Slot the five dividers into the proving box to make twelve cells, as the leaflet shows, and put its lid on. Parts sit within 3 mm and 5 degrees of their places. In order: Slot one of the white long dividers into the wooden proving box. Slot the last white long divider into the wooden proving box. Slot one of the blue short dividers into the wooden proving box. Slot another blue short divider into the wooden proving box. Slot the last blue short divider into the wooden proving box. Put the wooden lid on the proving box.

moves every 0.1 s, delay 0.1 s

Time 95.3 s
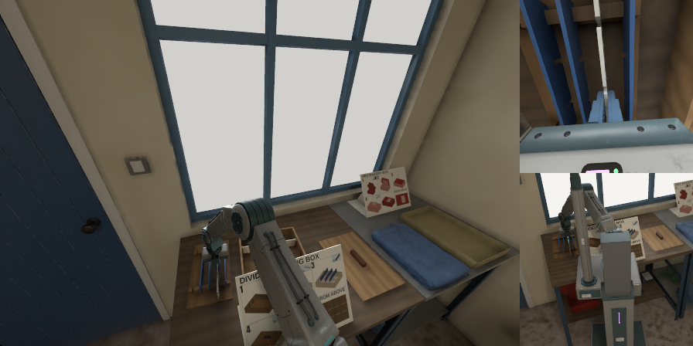C528 R449700380499600500597501522004e496581337

R500493500
R500479500
R502464500500499500500e512478493
R507453501500496500500
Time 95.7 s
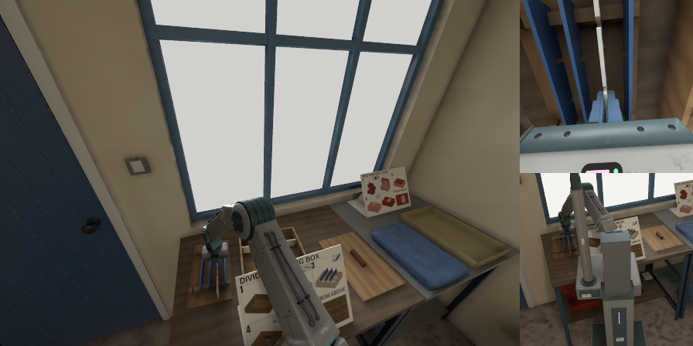C528 R449695380499600500597501522004e499576335

R516457503500491500500
R525471505500485500500
R532486505500481499500
R535494506500480499500
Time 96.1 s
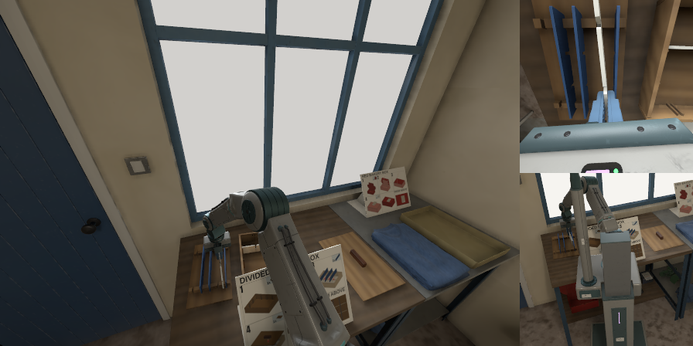C528 R456681381499600500593501537004e508567334

R534497506499480500500
R534498507499480500500
R534500506500480500500
R534500506500480500500
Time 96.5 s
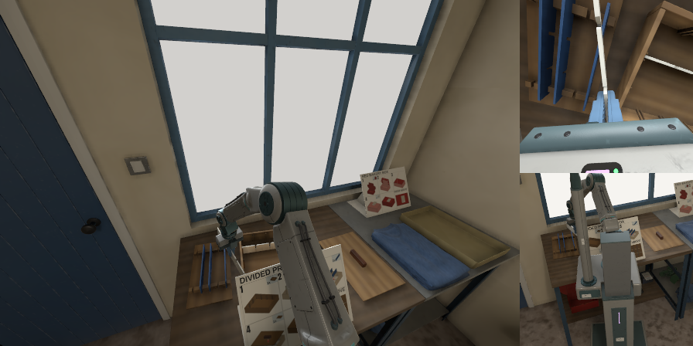C528 R470680384500600499579501562004e518565335

R534500505500480500500
R535500506500480500500
R534500506500480500500
R534499506500479500500
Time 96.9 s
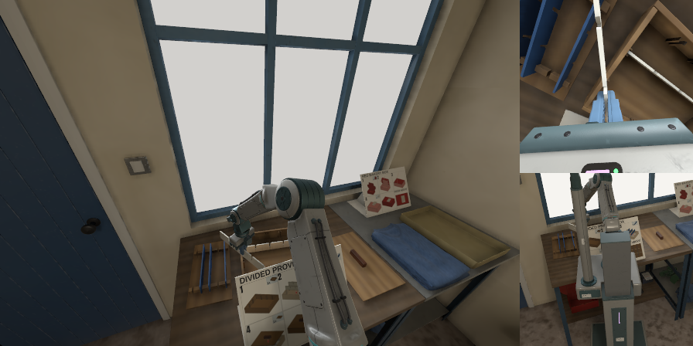C528 R482680386500600499561501579004e526564336

R534499506500479500500
R534500506500480500500
R534500506500480499500
R534500506500480500500e529503501
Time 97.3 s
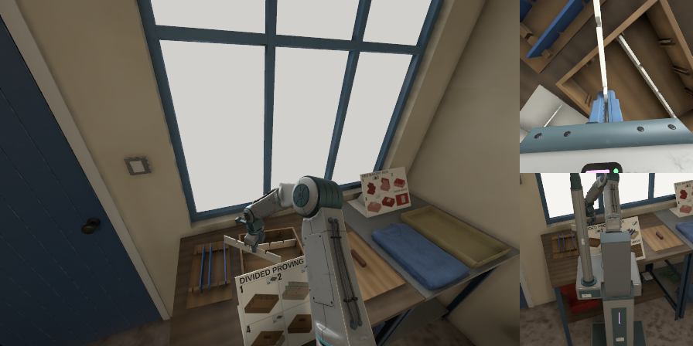C528 R497680389500600499533501595004e539564337

R534500506500480500500e530503500
R535501506500480500500
R534502505500480500500
R534503505500480500500
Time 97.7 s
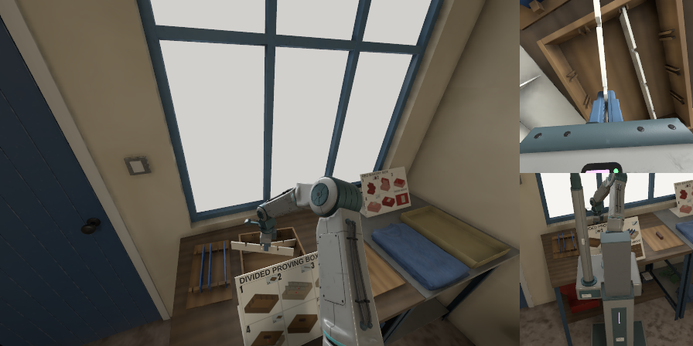C528 R511680392500600500504500600004e551565337

R530506505500482500500
R521510504500487500500
R511510502500493500500
R504506501
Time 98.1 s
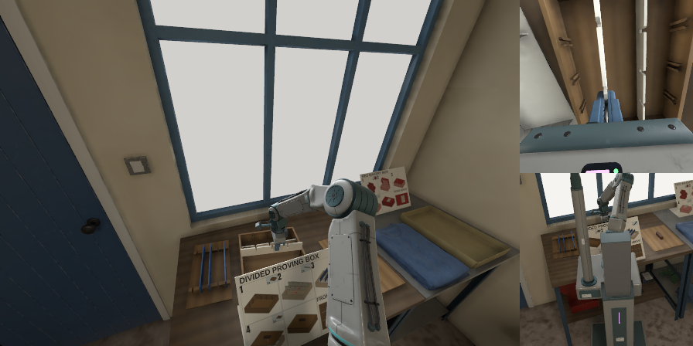C528 R521683394500600500482500598004e557568338

hold
hold
R500499500
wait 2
R500500500501499500500
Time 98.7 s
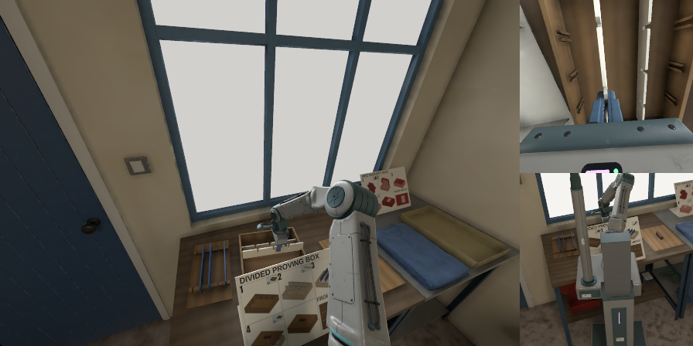C528 R522684394500600500482500598004e558568338

R500501501501499501500
R500503501
R500506501
R500508500
